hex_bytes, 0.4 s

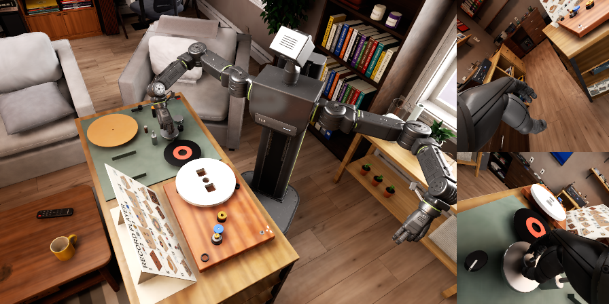R -227 1002 1080, 0 100 0, 48 0 -88, 21, tips 12 21 104, 20 55 105, 5 54 105, -8 33 49, -18 34 44. L 639 891 493, 0 100 0, 73 0 68, 43, tips 12 -12 104, 20 -67 105, 5 -67 105, -8 -34 56, -18 -33 50. Base. Camera 1067, 4 73 69, 100 -6 0

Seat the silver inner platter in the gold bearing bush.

7F97F8776800800800EC580080080080080080080080080080180B7F4800800800800800800800800800783800800800800800800800800800800800800800800800800800800
